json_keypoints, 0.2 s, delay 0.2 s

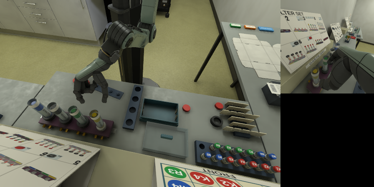R 255 -571 190, 35 -35 -87, -70 -71 0, 43, tips 19 14 148, 19 99 150, 8 52 89, -13 48 79. Base. Camera 572 -648 622, -38 43 -82, 73 68 2
{"arm": {"points": [213.0, -528.3, 294.5, 277.4, -548.1, 190.3, 233.3, -592.9, 190.5], "thumb": [18.9, 13.6, 148.2], "index": [19.3, 98.7, 149.6], "middle": [7.8, 52.3, 89.1], "ring": [-13.3, 48.3, 79.4]}, "base": [0.0, 0.0, 0.000]}

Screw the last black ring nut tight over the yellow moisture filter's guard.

{"arm": {"points": [294.6, -502.4, 315.9, 361.9, -508.6, 211.8, 327.7, -561.2, 211.8], "thumb": [18.9, 13.7, 148.3], "index": [19.6, 98.7, 149.4], "middle": [7.8, 52.3, 89.3], "ring": [-13.3, 48.2, 79.4]}}
